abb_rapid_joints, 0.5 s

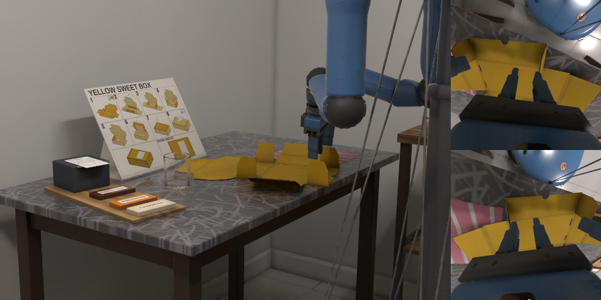R joints -6 -7 111 10 -103 -28, 382 -145 846, -1 17 -99, -59 80 15, 32. L joints -42 -12 114 1 -90 61, 322 -5 843, 16 -15 -98, -32 93 -20, 32. Torso joints 728. Base. Camera -893 1571 1271, 70 -69 -21, -70 -71 1
T_ROB_R: MoveAbsJ [-5.9,-7.4,110.9,10.2,-103.0,-27.8], vmax, fine, tool0;
T_ROB_R: g_MoveTo 31.6;
T_ROB_L: MoveAbsJ [-41.8,-11.8,114.0,0.7,-89.5,61.3], vmax, fine, tool0;
T_ROB_L: g_MoveTo 32.4;
Set_torso [727.9];
Set_base [0.0,0.0,0.0];

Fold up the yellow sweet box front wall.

T_ROB_R: MoveAbsJ [-9.5,-8.2,113.0,4.7,-103.1,-66.9], vmax, fine, tool0;
T_ROB_R: g_MoveTo 84.3;
T_ROB_L: MoveAbsJ [-30.5,-5.9,106.0,5.1,-86.3,10.9], vmax, fine, tool0;
T_ROB_L: g_MoveTo 79.1;
